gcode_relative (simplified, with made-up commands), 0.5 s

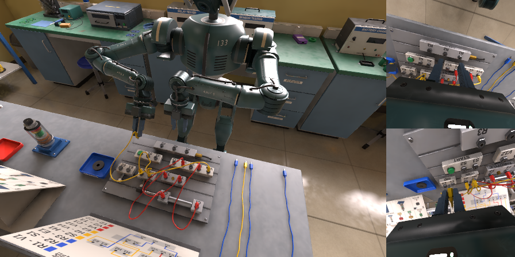R 449 -209 134, 64 0 -77, 0 100 0, 13. L 386 -43 154, 12 -1 -99, -1 100 -2, 36. Base. Camera 860 141 710, -65 -17 -74, -27 96 1

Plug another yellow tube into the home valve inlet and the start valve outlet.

T1 G91 G1 X31.1 Y45.1 Z-37.4 A0.1 B-1.3 C-0.3 S0.0
T2 G91 G1 X-0.9 Y111.7 Z3.0 A-0.5 B19.9 C0.3 S35.8
